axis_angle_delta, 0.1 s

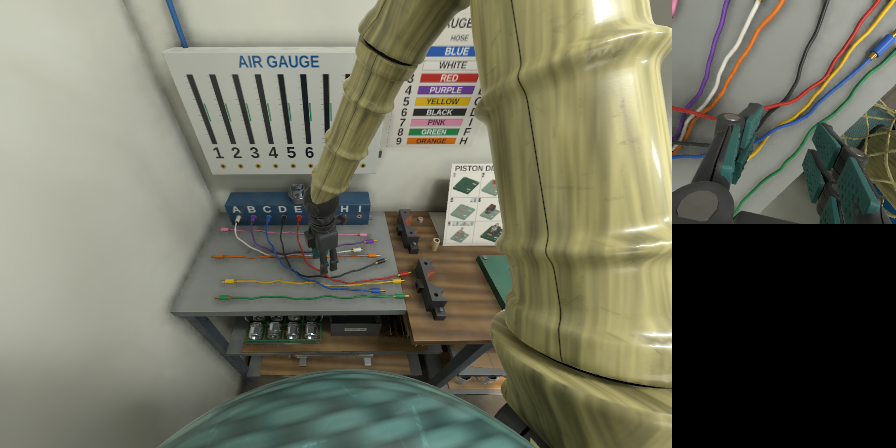R 577 -69 976, 0 0 -100, -97 -23 0, 53. Base. Camera 131 -16 1564, 70 -14 -70, -19 -98 0

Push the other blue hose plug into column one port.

position: -3.3 -4.0 -0.2; rotation: 0.00 0.00 -1.00 8.5; gripper: 5.3
base: 0.0 0.0 0.0
